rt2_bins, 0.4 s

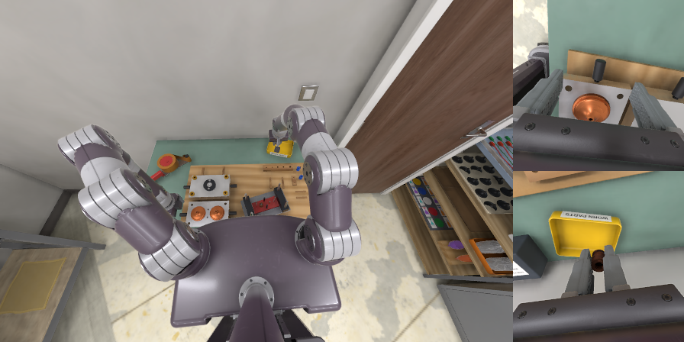R 604 -167 158, 30 -6 -95, 3 100 -5, 19. L 273 352 93, 0 0 -100, 100 -5 0, 94. Base. Camera 9 -4 914, 49 -4 -87, -8 -100 0

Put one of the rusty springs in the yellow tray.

0 161 121 90 136 122 78 254 128 128 128 128 128 128 0 128 128 128
